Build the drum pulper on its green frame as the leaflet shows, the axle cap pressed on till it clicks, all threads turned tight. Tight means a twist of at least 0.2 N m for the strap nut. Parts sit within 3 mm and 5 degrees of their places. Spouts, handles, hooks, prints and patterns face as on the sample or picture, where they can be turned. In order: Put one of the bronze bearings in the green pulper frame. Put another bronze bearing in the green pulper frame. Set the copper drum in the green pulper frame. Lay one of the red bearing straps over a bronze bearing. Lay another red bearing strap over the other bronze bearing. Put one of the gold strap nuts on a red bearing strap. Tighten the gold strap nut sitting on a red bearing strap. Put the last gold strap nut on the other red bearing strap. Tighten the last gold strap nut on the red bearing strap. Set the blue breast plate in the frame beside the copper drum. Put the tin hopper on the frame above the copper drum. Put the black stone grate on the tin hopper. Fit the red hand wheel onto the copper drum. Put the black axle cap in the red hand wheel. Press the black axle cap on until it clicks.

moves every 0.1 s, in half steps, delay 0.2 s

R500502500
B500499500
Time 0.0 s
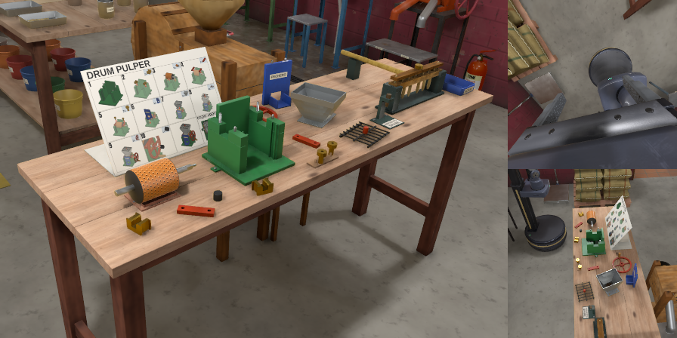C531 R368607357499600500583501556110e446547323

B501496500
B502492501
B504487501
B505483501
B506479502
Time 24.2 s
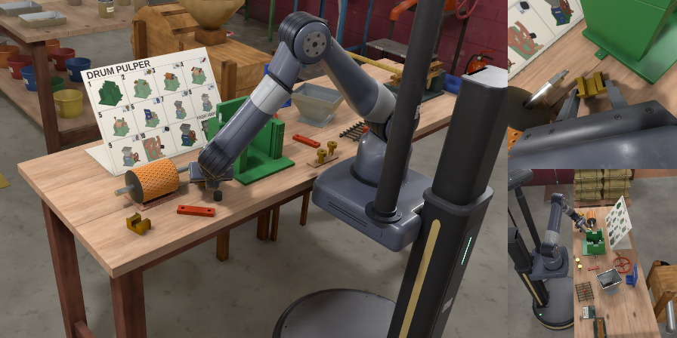C531 R484691549486571569598500520050e538581527

hold
hold
hold
R500504502
hold
hold
R500506502500500500520
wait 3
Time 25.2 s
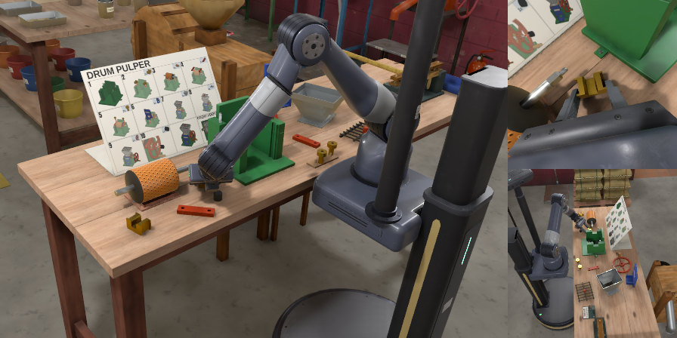C531 R484692549486570570598500520051e537582527

hold
R502500500
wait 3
R502490502
R502474500498500498486
R506454497498498496500
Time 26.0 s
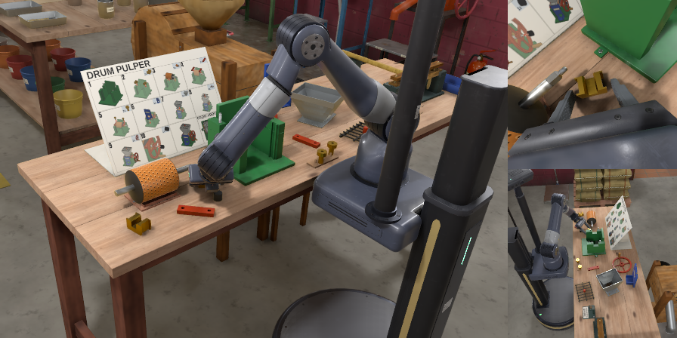C531 R484692549486570570598500520070e537582527

R509438493495492490500
R515434486490480479500
R516438482485470469500
R518444482482464466500
R516446484480460464500
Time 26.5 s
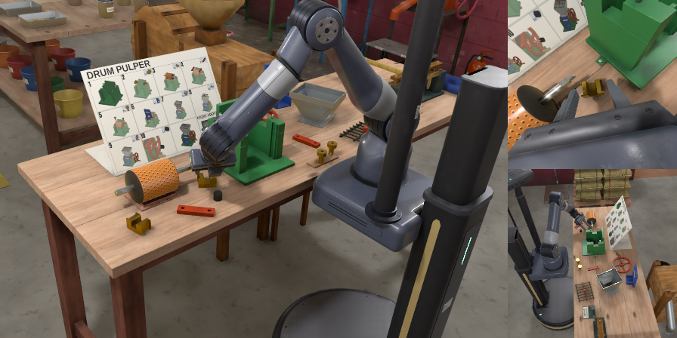C531 R485679547487575565596493528056e545572531

R516450484480458466500
R515452484479456470500
R515450484479456472500
R515450488479456474500
R511454493482458478500
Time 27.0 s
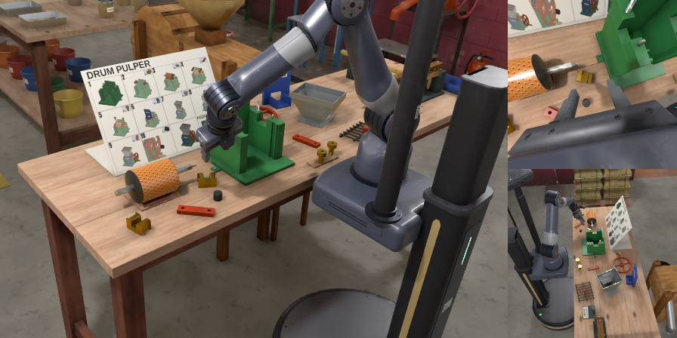C531 R490664542490588546572474564056e558560538

R506466499482462482500
R497490510482464484500
R488516521482462484500
R482536524480456486500
R480546524478450486500
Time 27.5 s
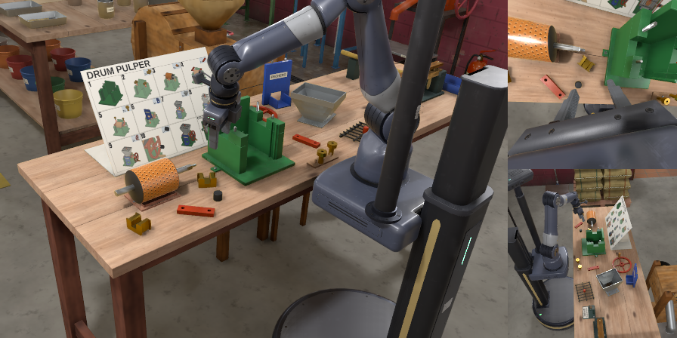C531 R491654541494596527538477590056e565555545

R480552524477450488500
R480556522477450490500
R482558522481462494500
R484560520485472495500
R491546513494486499500
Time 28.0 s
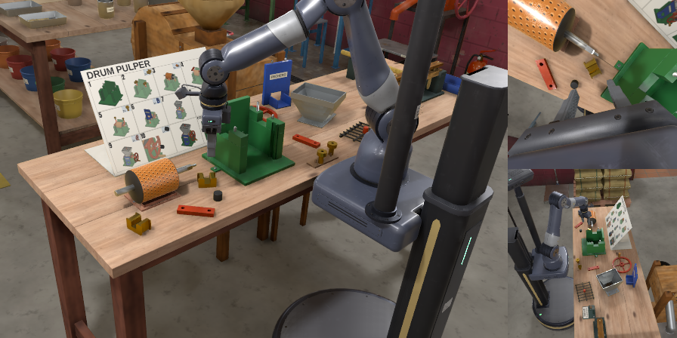C531 R486666547499600507494493600056e556559550

R497530506498494500500
R500514502
hold
hold
hold
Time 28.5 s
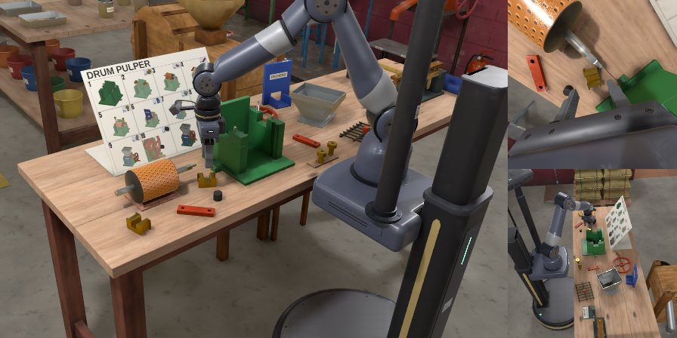C531 R483676550500600500480500598056e549564553

hold
R500512500
R500524500
R498538500500502500500
R498546500
R498546500500502502500
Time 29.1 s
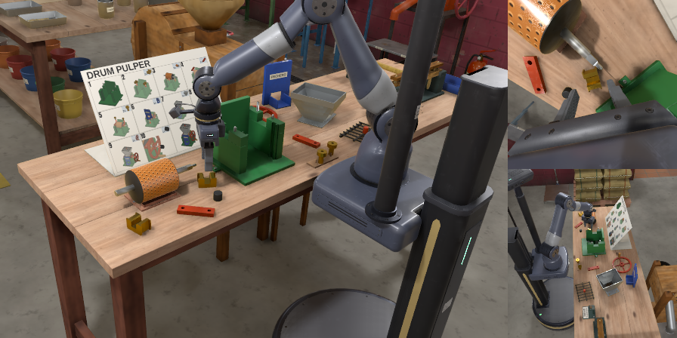C531 R483679550500600500481500598056e548565553

R500544500
R500540500
R502536500
R502528500
R502518502
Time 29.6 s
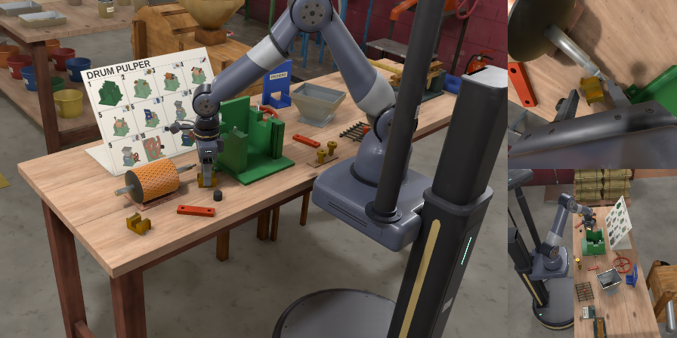C531 R483691550500600500482500598056e542570553

R500508502
hold
hold
R500500500500500500460
R500500500500500500460
R502502500500500500460
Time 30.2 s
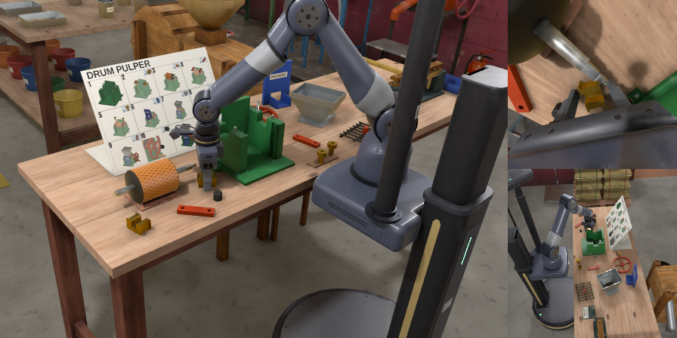C531 R483694550500600500482500598056e540572553

R502502500500500500460
hold
hold
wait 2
R502490500
R504474500
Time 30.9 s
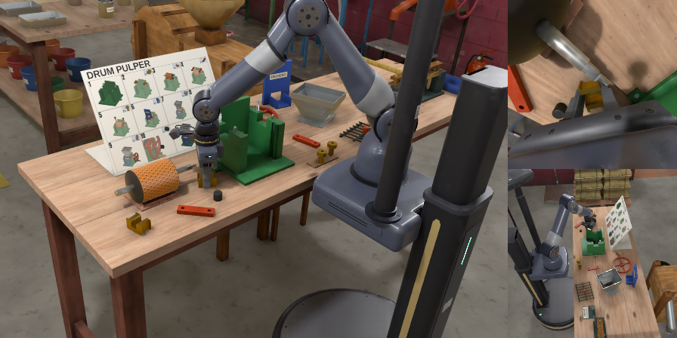C531 R483694550500600500482500598032e540572553

R514452497500502500500
R528436495500506500500
R549428491500514500500
R567432491500520500500
R580436494500528500500
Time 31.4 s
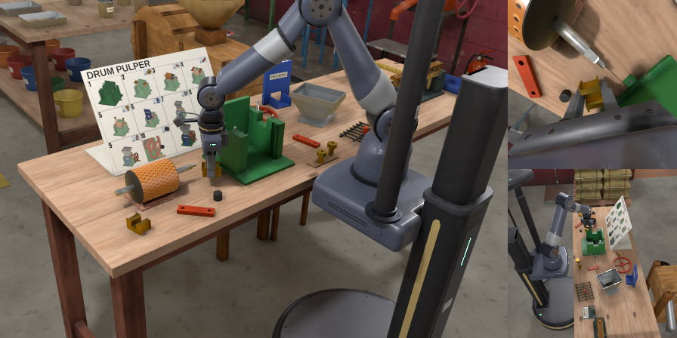C531 R488681549500600500487500599032e550564552

R583442502500534498500
R584442512500536498500
R581442522500536500500
R576442536500538500500
R569444549500538498500
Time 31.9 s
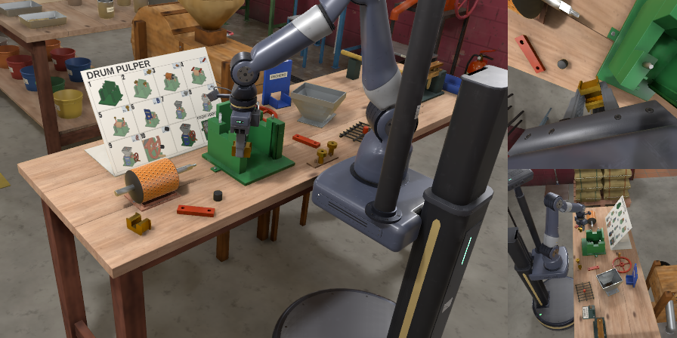C531 R510664551499600500517500599032e575551554

R557448563500536498500
R546452574502536500500
R533458585502536500500
R521464592500536500500
R508470598500536498500
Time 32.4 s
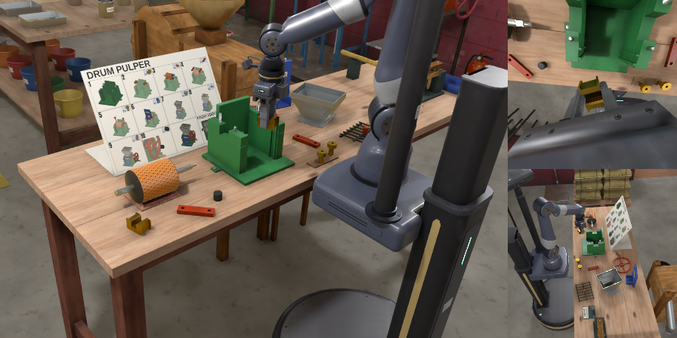C531 R524650568499600500549500587032e595547556

R500478599502534498500
R492490599502530500500
R488502596502524500500
R486518578500516500500
R489530553500508500500
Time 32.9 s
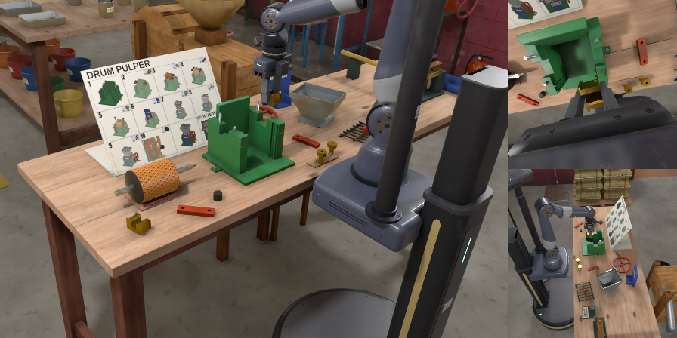C531 R524645591500600500571500570032e593547559

R493532531
R497526512
R498514502
hold
hold
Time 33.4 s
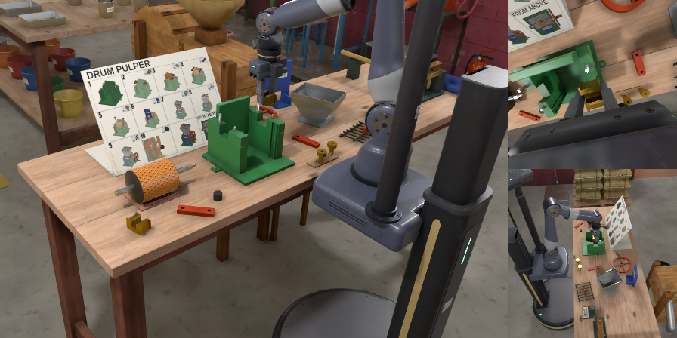C531 R522652601500600500575500566032e585549566

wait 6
R500508500
R500518500500500502500
R500528500
R500534502
R500534502
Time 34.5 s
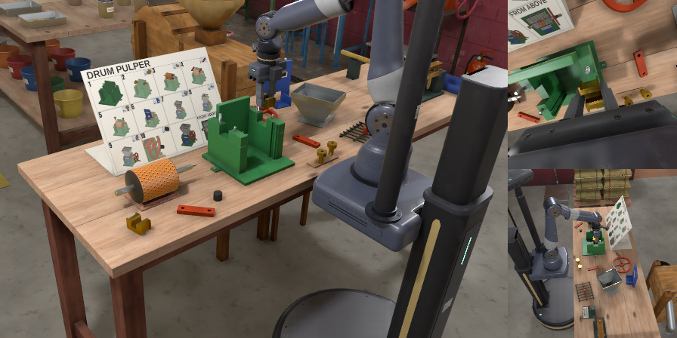C531 R522654601499600500575500566032e584549566

R502528500
R502524500
R500522500
R500522500
R500522500
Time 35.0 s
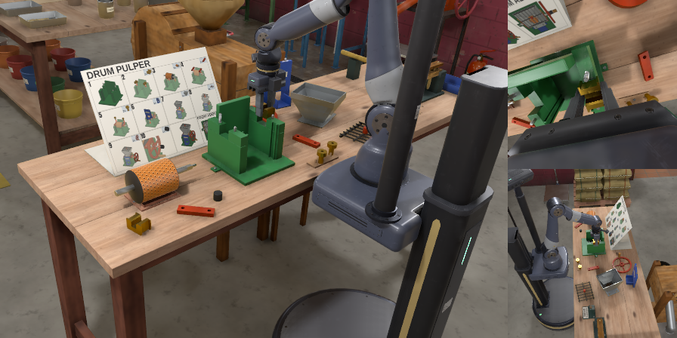C531 R522662602499600500575500566032e580551569

R500522500
R500520500
R500516500
R500510500
hold
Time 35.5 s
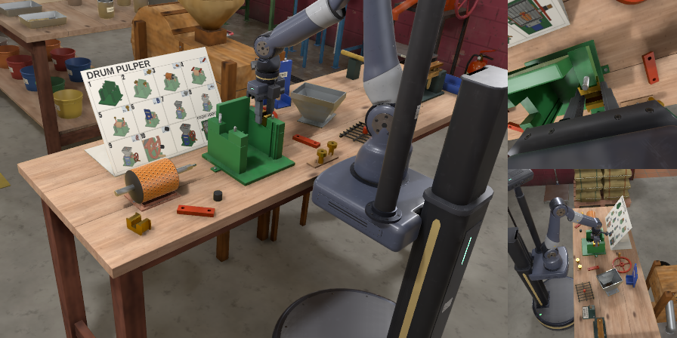C531 R521668602500600500575500566032e576552571

hold
hold
R500502500500500502516
hold
R502502500500500500500
hold
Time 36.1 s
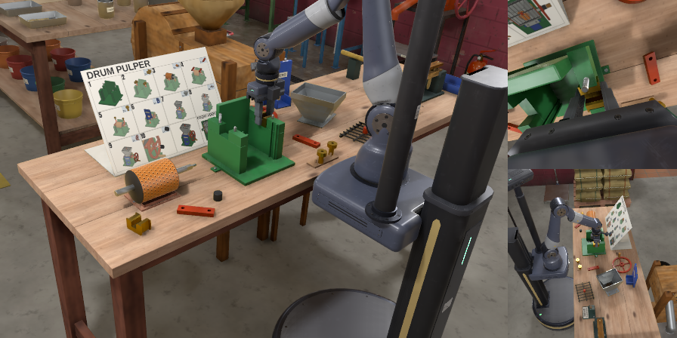C531 R521669602499600500575501566037e575552571

hold
hold
R502488500
R502472500500500500508
R500456500
R498444496
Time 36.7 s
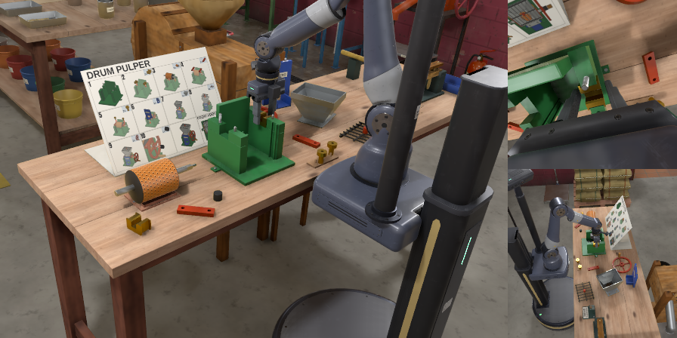C531 R522666602499600500575501566048e577551570

R490438483
R478444466
R458464444500498500500
R442482425500496500500
R435496414500494500500
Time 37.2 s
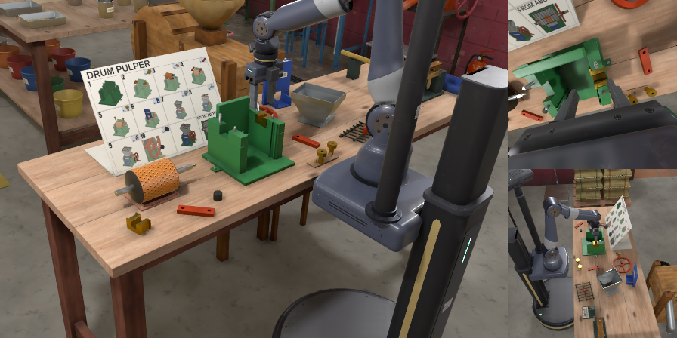C531 R518652596499600500575500566056e583549565

R435504410500494500500
R435508412500494500500
R435508414498494500500
R435510414498494500500
R435512412498494500500
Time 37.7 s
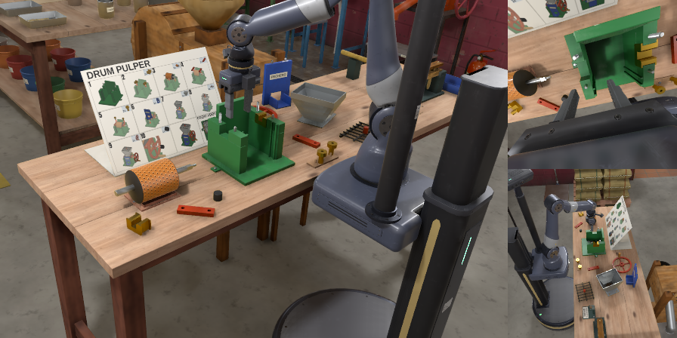C531 R499651571500600501571500570056e573552560

R435514412500494502500
R435514416500494502500
R433516412498494500500
R435518414498494500500
R437518414500494500500
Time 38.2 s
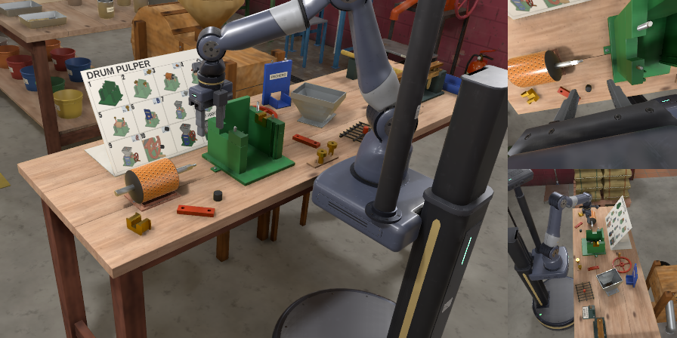C531 R483654549500600501567500574056e561557554

R435518414500494500500
R435520414498494502500
R435522414498494502500
R437524416500494500500
R437528414500494500500
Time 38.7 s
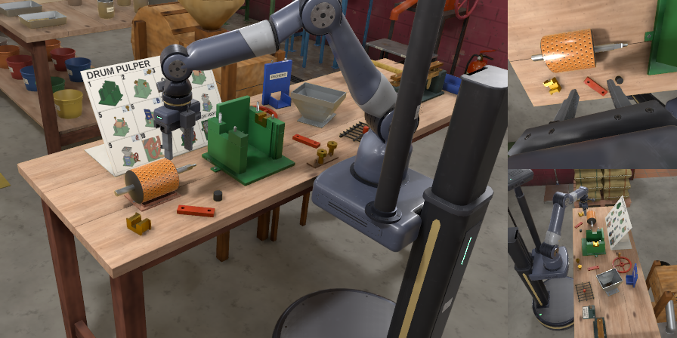C531 R466659525500600500563500578056e544569543

R437534416498494502500
R442540421498496502500
R454546440
R467550457
R481544476
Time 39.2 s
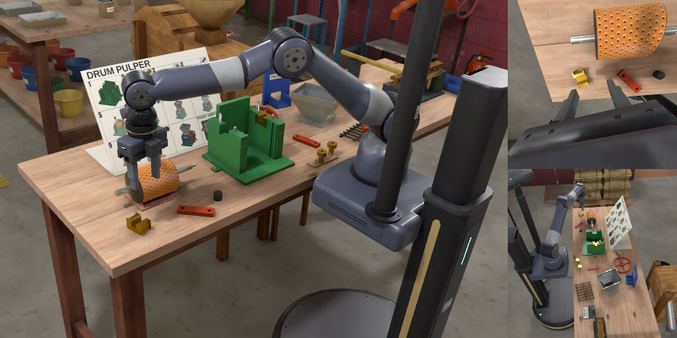C531 R448669501500600501559499580056e527595529

R493530491
R498514500
R500504502500498500500
hold
hold
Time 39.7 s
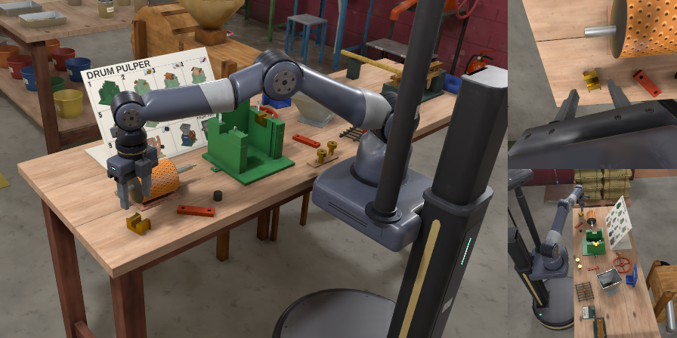C531 R446676498500600500559500581056e524603526

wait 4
R502500502
hold
hold
R502500500
R502502500
R504510500
R504522498
R504536496
